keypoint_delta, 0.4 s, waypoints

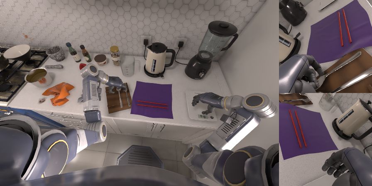R 325 529 241, 0 100 0, -57 0 82, 45, tips 15 17 124, 21 77 125, 4 77 125, -12 78 122, -28 80 109. L -143 606 399, 0 100 1, -97 0 -25, 36, tips 16 -12 112, 16 -82 114, 6 -44 75, -10 -40 67, -22 -39 60. Base. Head 6 57. Camera 1095, 0 84 54, 100 0 0

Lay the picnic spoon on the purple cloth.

R500500500498500504503500496t500500500i500500500m500500500r500501500l500501500 L499502502508501502491501497t500495494i501505493m500501500r500500499l501500500 B500500500
